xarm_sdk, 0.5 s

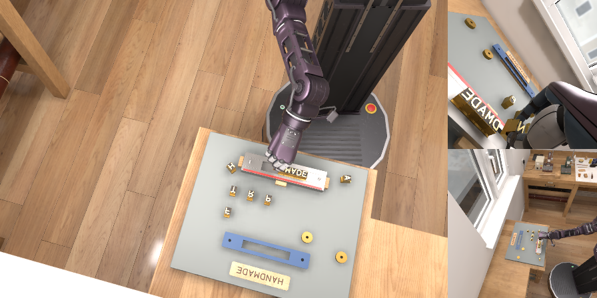R 393 -298 88, 10 -25 -96, 96 -24 16, 7, tips 13 25 104, 14 51 105, 6 38 53, -8 36 47, -18 35 43. Base. Camera 722 -423 1071, -35 0 -94, -2 100 0
arm.set_servo_cartesian([392.7, -298.2, 88.5, 170.7, 12.6, 74.0])
arm.set_gripper_position(70)
arm.move_thumb(13.3, 25.1, 104.3)
arm.move_index(13.6, 50.7, 105.2)
arm.move_middle(5.5, 38.0, 52.8)
arm.move_ring(-8.1, 35.6, 47.4)
arm.move_little(-18.3, 35.2, 42.8)
base.move(0.0, 0.0, 0.0)

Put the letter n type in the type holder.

arm.set_servo_cartesian([391.5, -297.5, 69.3, 170.2, 14.0, 72.9])
arm.set_gripper_position(0)
arm.move_thumb(14.7, 36.9, 100.3)
arm.move_index(15.0, 39.5, 101.5)
arm.move_middle(5.5, 38.0, 52.7)
arm.move_ring(-8.2, 34.9, 47.9)
arm.move_little(-17.9, 34.7, 43.2)
base.move(-0.1, 0.0, 0.0)
